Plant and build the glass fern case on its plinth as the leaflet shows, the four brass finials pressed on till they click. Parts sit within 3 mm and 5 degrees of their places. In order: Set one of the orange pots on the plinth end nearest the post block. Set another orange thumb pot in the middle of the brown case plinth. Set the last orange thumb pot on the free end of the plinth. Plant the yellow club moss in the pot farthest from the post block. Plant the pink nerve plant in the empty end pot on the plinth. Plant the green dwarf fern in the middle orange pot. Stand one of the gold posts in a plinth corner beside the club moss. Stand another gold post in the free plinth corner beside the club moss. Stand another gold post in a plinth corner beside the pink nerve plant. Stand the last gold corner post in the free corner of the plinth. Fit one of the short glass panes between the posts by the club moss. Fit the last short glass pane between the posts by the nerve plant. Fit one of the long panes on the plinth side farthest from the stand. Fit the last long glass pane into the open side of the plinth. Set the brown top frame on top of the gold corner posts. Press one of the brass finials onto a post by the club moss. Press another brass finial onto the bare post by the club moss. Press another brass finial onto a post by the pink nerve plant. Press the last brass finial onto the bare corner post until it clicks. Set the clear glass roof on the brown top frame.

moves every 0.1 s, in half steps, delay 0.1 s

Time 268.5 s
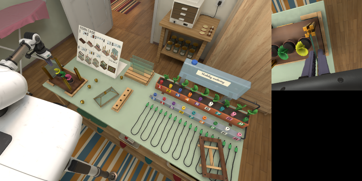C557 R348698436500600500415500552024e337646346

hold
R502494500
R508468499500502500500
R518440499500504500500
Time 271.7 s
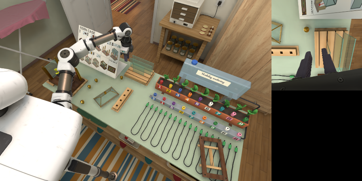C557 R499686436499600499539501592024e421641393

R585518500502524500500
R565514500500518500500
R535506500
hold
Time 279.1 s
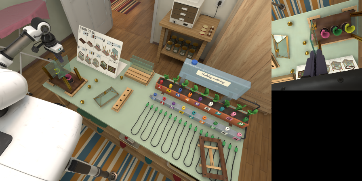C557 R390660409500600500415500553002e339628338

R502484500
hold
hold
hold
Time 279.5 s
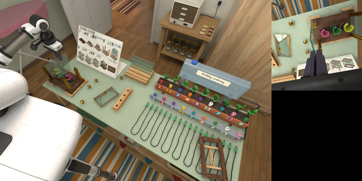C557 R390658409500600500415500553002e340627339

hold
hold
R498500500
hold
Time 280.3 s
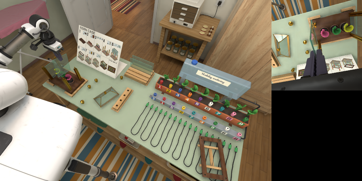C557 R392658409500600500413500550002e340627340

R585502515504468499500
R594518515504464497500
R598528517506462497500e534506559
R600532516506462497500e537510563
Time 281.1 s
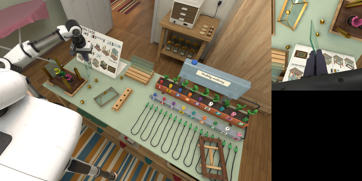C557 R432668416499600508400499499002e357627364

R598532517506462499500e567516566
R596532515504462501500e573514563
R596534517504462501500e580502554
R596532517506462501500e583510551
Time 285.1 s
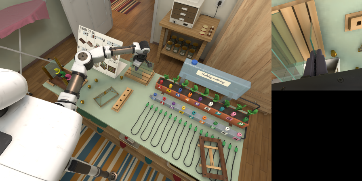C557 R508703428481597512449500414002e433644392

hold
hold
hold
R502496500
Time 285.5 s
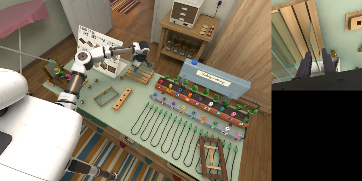C557 R507704428481597511449500414024e433644392

R502482500497500494500e489488498
R502466500492500487500e480484499
R500452500489498482500
R502446500486498478500
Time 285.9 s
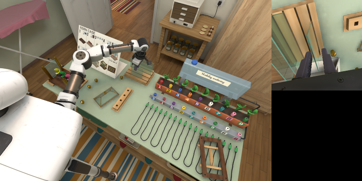C557 R508697428489599507449500414024e430642392

R500452500489500482500
R500464500492500485500
R502480500
hold
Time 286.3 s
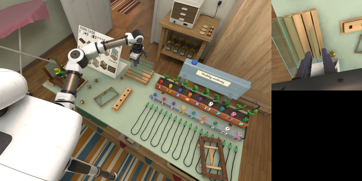C557 R508689428499600500449500414024e425641393

hold
hold
R500514500
R500530500500502500500
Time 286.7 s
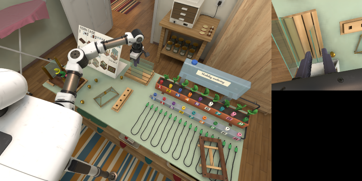C557 R508690428499600500449500414024e425641393

R500548500e495518505
R500558500e495520505
R500550500
R500534500
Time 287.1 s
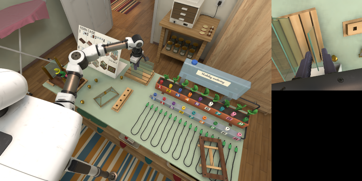C557 R508701428499600500449500414024e424646394

R500518500
hold
R500500500
hold
R500500500500500500476
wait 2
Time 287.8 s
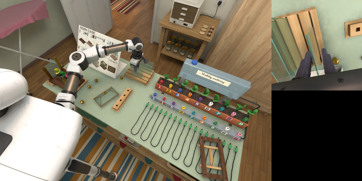C557 R508703428499600500449500414024e424647394

hold
hold
hold
R500494500
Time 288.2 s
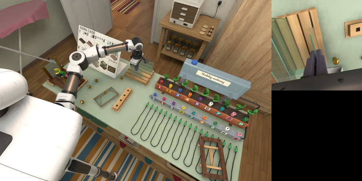C557 R508703428499600500449500414002e424647394

R500466500
R498434500
R492410499500502500500e500456490
R481404497500506500500e490450487
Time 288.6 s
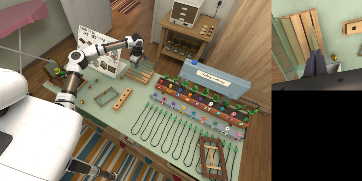C557 R507691428499600500448500414002e425642393

R454416493500518500500e460458490
R427438488500528500500e430468493
R411458486500534500500
R406472485498536500500
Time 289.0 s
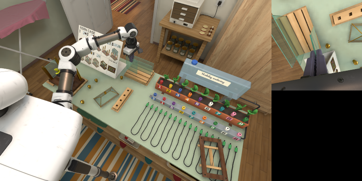C557 R492676425500600501431501427002e412634391

R404478485498538502500
R405478487500538502500e410494482
R403478487500538500500e411494478
R402478485498538500500e415498475
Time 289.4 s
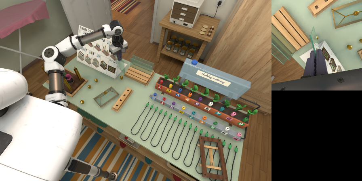C557 R474672423500600501416500446002e392633388

R404480485498536500500
R404478485500536500500
R404478485500538500500
R404478485498538502500e429502463
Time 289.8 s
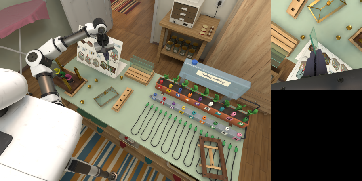C557 R453668419500600501404500471002e375635381

R405478487498536502500e431478448
R405478487500536500500e433482446
R404478485500536500500e435498450
R404478485500538500500e440488443
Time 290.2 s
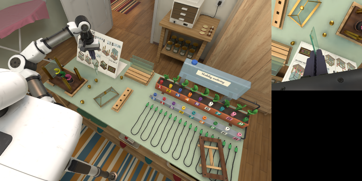C557 R433663416500600500400500498002e360633370

R407478487500538500500e444488440
R406476485500536502500e450488439
R406478485500536502500e453488437
R404478485498536500500e456494438
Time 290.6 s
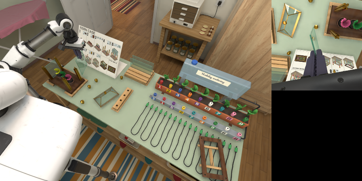C557 R413658413500600501403499525002e349631357

R404482485498538500500e459492436
R409490488500536500500e464498441
R425508490500530502500e471498448
R446522493500522502500e477500457
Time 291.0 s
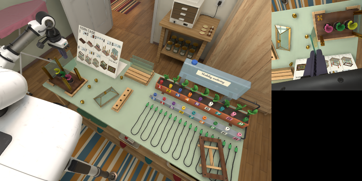C557 R393657410500600500413500550002e341630344

R473518496e488498474
R492508499e496498490
R500502500500500500500
hold
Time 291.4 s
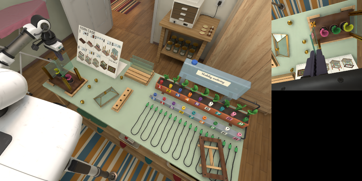C557 R390659410499600500415499553002e339630341

hold
R502504500
R502512500
R502520500
R500526500
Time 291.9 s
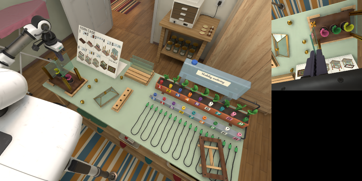C557 R391661410499600500415499552002e339631341

R500528500
R500526500
R500516500
hold
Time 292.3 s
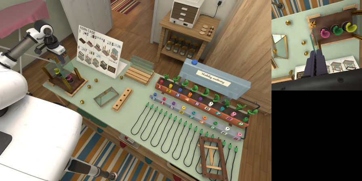C557 R391667410499600500415499553002e338634341

hold
hold
R500518500e497504496
R500538500e493514495
R498556500e489524496
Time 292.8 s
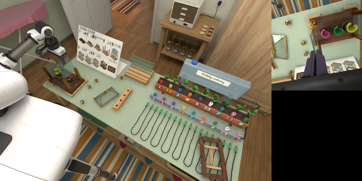C557 R391670410499600500415499552002e337636341

R498566500e488532498
R500570498e488534498
R500572500e489532498
R500572500
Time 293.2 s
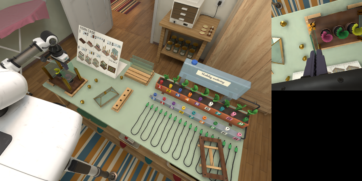C557 R391684410499600500415499553002e335642340

R500568500
R500552500
R500534498
R502516500
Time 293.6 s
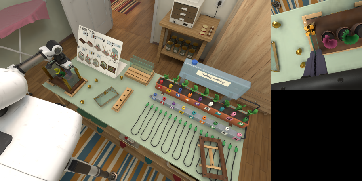C557 R391697410499600500415500553002e333649340

hold
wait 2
R500502500500500500522
hold
hold
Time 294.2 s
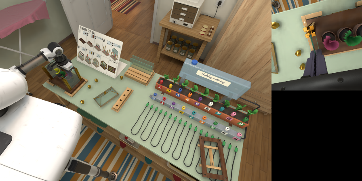C557 R391698410499600500415499553002e333649340

hold
hold
hold
R504482501500502500500
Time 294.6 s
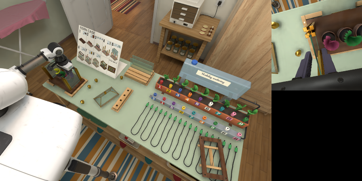C557 R391698410499600500415499553024e333649340

R511454504500504500500e509472509
R528432510500510500500e520460523
R549422514500518500500e531458540
R569438523500526500500e540468556
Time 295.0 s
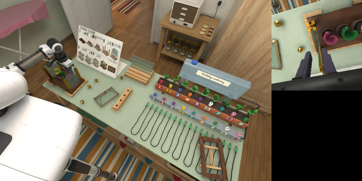C557 R395688411499600500418499557024e337642345

R586466529500532500500e545480568
R596488531500536500500e553492577
R598498531500538500500e557498576
R596502531500536500500e561500573
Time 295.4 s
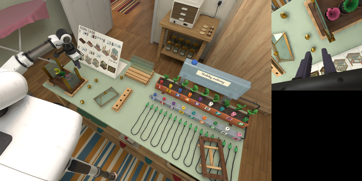C557 R416681418499600500437499577024e348639361

R596502531500536498500e564500569
R597502533500536498500e569502566
R597502533500536500500e575504563
R596502531502536500500e578504558
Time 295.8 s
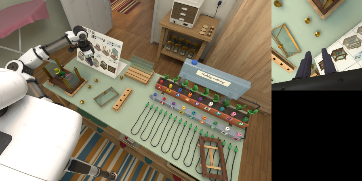C557 R434681424500600499456500590024e363640375

R598502531502536500500e579504552
R596502531502536500500e585504549
R597502533500538500500e588504544
R597502533500538500500e591502538
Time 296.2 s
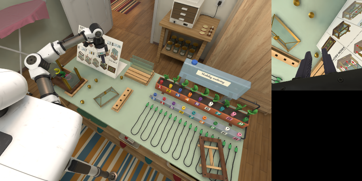C557 R454681431499600500482500598024e381640386

R596502531500536498500
R596504531502536498500
R596504531502536500500
R597506533502536500500e606502515
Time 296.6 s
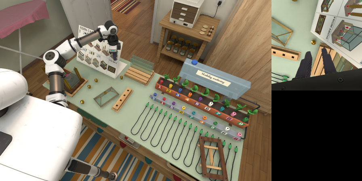C557 R478682438499600499513501599024e402642393

R597510533502536500500
R597516533502536500500
R596522531502536500500
R586522529502532498500
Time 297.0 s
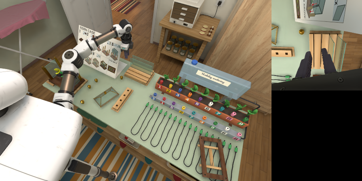C557 R496685444499600499536501593024e427645393

R569518525500526498500
R543512517502516500500
R520506509502508500500
hold
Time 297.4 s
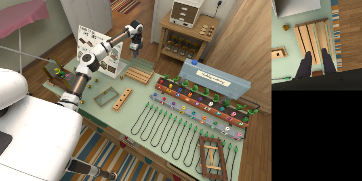C557 R509688448499600500551501586024e442647390

hold
R500500500
R513508492
R533520480
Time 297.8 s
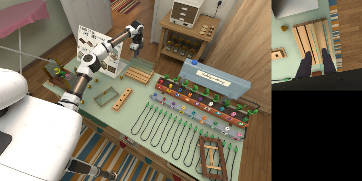C557 R509688449500600500551500586024e442647390

R541532475e520508497
R530538483
R515538492
R511540492
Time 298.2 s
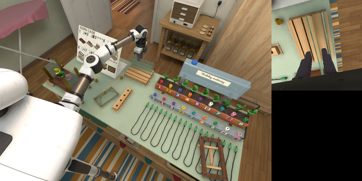C557 R516695445500600500551500586024e445650390

R509538494
R504532497
R500522500
hold
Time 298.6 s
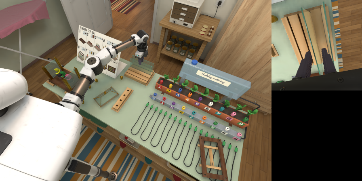C557 R517702444500600500551500586024e444654391

hold
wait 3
R500500500500500500476
hold
hold
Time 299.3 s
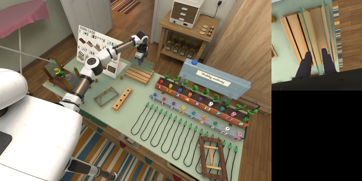C557 R517703444500600500551500586024e444654391

hold
hold
hold
Re502492500
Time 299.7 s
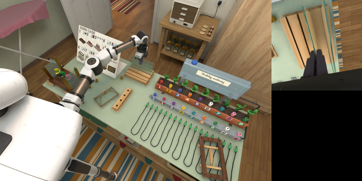C557 R517703444500600500551500586002e444654391

Re499474496
Re501464494
R502500500e505464491
Re506464489
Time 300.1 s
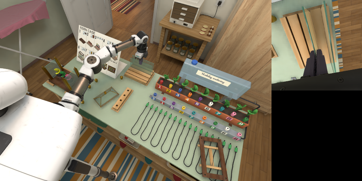C557 R517703444500600500551500586002e445648390

Re508466489
Re510468488
Re510472488
Re512470486
